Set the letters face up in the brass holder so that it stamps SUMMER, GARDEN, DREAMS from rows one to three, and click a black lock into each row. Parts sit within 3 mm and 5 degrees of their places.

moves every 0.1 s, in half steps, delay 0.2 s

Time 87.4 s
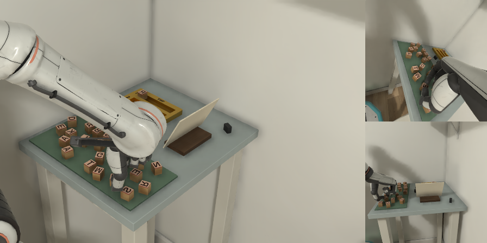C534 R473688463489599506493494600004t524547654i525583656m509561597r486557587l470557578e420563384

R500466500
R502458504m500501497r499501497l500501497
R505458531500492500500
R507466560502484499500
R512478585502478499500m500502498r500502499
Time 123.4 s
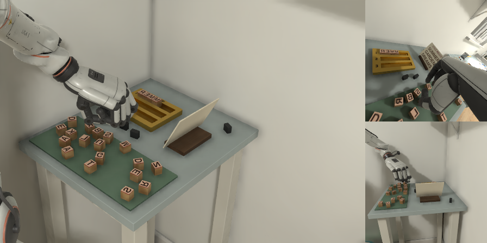C534 R463677501507599512600493500010t524544655i525588657m509562605r486557594l469555584e424564400

R488520488498522501500
R492516493498512501500
R497510497499504503500
R499506498
hold
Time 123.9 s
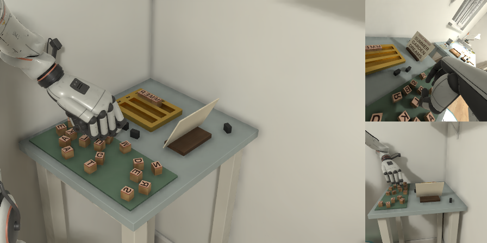C534 R458681496510599511597493475010t524544655i525588657m509562605r486557594l469555584e423565406

R501500497500500500500
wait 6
R502500499
hold
hold
hold
R502502499
R504506498500502500500
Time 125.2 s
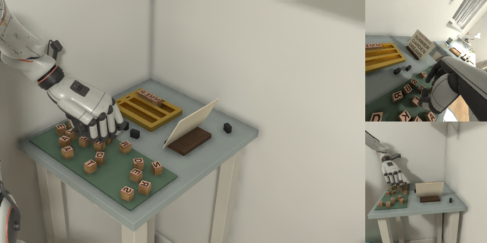C534 R458683496509599510597494475010t524544655i525588657m509562605r486557594l469555584e423565407

R502512499
R501516497
R501518497
R501516497
R500510500
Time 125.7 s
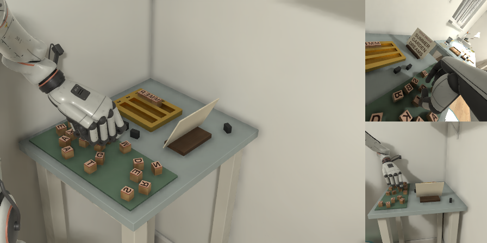C534 R458686496509599510596494474010t524544655i525588657m509562605r486557594l469555584e423565409

R500506500
hold
hold
Rt500502500i500497499
Rt500504500i500495500
Rt500504500
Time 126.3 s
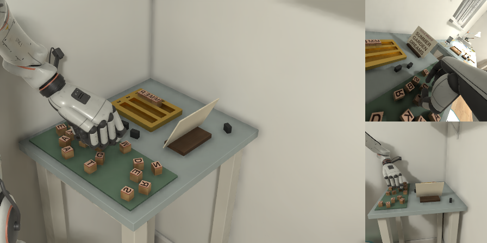C534 R458688496509599510596494474009t524545654i525588657m509562605r486557594l469555584e423566410

R501500497t500503500i501495500
Rt500503501i501495500
Rt500499500i500498499
Rt500502498i500497497m500500498r500500497l501500498
Rt500503497i500496497m500500495r500500496l501501496
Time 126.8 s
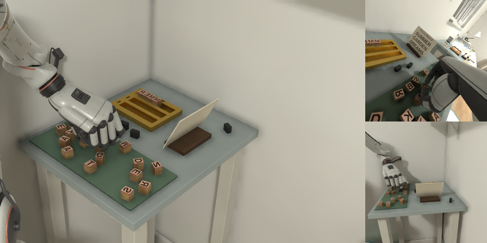C534 R458688496509599510596494474003t525548655i526584658m509562605r486557594l469555584e423566410

Rr500500496
Rt501505498i501495498m500500495r500500496l501501496
Ri501495499m500500496r500500496l501501497
Rm500500496r500501496l501501497
Rm500500496r500501496l500501497
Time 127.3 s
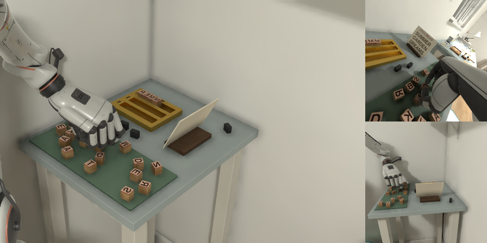C534 R458688496509599510596494474004t525548654i526583656m509562599r486557588l470557579e423566410

Rt500505498m500500496r500501496l500501497
R502490499m500500496r500501496l500501497
R502480499m500500496r500501496l500501497
R502464499500498500500
R503454501500494500500m500502498r499502498l500501498
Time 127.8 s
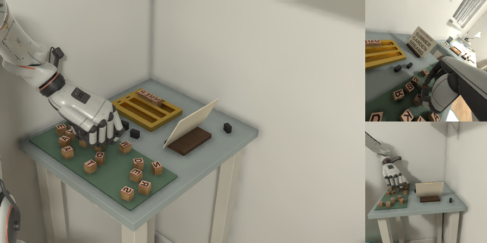C534 R458687496509599510596494474004t524548654i526583657m509562592r486558582l469558574e423566410

R510460513500480500500
R520472524499462498500
R527482532499450498500
R528486533500446500500
R529490535500444500500
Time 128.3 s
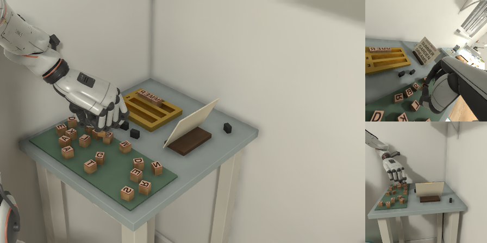C534 R461678500507599511600493494005t524548654i526583657m509564590r485560580l469560572e423564402

R529492535499442498500
R528492538501442497500
R528492538504444498500
R528494533502446499500
R527496532502448499500
